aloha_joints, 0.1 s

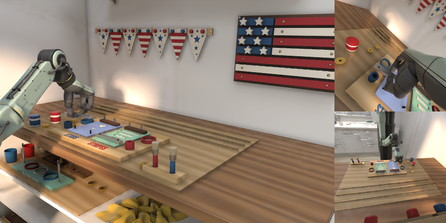R joints -44 -3 129 -4 -86 6, 403 315 72, 3 4 -100, 80 59 4, 4, tips 22 39 128, 24 71 131, 8 54 76, -13 52 67. Torso joints 621. Base. Camera 192 -825 380, 45 86 -24, 89 -45 2
[-0.759, -0.051, 2.244, -0.069, -1.507, 0.107, 0.04, 0.022, 0.039, 0.128, 0.024, 0.071, 0.131, 0.008, 0.054, 0.076, -0.013, 0.052, 0.067, 0.621, 0.000, 0.000, 0.000]

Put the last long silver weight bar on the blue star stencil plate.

[-0.725, -0.136, 2.299, -0.154, -1.490, 0.215, 0.00, 0.023, 0.045, 0.126, 0.025, 0.065, 0.128, 0.008, 0.054, 0.076, -0.013, 0.052, 0.067, 0.621, 0.000, 0.000, 0.000]
